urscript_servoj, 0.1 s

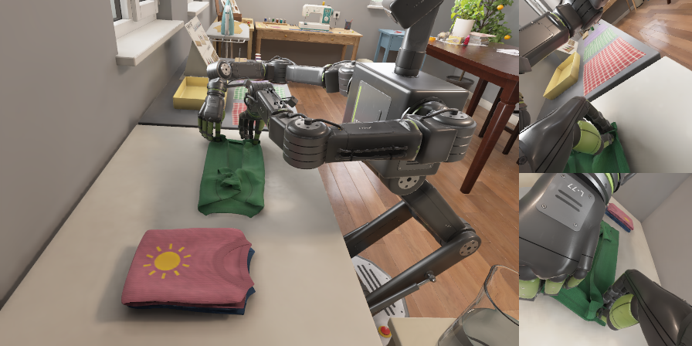R joints 74 57 -69 93 105 -68 -40, 496 -230 18, 0 0 -100, 33 94 0, 1, tips 15 33 125, 21 49 125, 3 50 125, -13 47 122, -28 49 110. L joints 86 -1 -88 87 89 -54 -5, 367 -209 18, 0 -2 -100, 4 100 -2, 1, tips 14 -36 125, 20 -52 126, 4 -52 126, -13 -48 123, -28 -49 110. Torso joints 300. Base. Camera 607 760 495, -23 -82 -52, -97 22 7
servoj([1.2922, 1.0027, -1.2093, 1.6228, 1.8316, -1.1889, -0.7065]) # right
rq_move(251) # right
set_thumb([0.015, 0.033, 0.125]) # right
set_index([0.021, 0.049, 0.125]) # right
set_middle([0.003, 0.050, 0.125]) # right
set_ring([-0.013, 0.047, 0.122]) # right
set_little([-0.028, 0.049, 0.110]) # right
servoj([1.5069, -0.0225, -1.5346, 1.5193, 1.5584, -0.9430, -0.0925]) # left
rq_move(252) # left
set_thumb([0.014, -0.036, 0.125]) # left
set_index([0.020, -0.052, 0.126]) # left
set_middle([0.004, -0.052, 0.126]) # left
set_ring([-0.013, -0.048, 0.123]) # left
set_little([-0.028, -0.049, 0.110]) # left
set_torso([0.300])
set_base([0.000, 0.000, 0.0000])

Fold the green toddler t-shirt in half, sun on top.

servoj([1.2887, 1.0034, -1.2105, 1.6226, 1.8313, -1.1873, -0.7086]) # right
rq_move(255) # right
set_thumb([0.019, 0.067, 0.111]) # right
set_index([0.019, 0.032, 0.117]) # right
set_middle([0.004, 0.042, 0.121]) # right
set_ring([-0.012, 0.047, 0.122]) # right
servoj([1.5049, -0.0222, -1.5367, 1.5180, 1.5592, -0.9455, -0.0931]) # left
rq_move(255) # left
set_thumb([0.018, -0.069, 0.109]) # left
set_index([0.019, -0.032, 0.117]) # left
set_middle([0.005, -0.044, 0.121]) # left
set_ring([-0.013, -0.047, 0.122]) # left
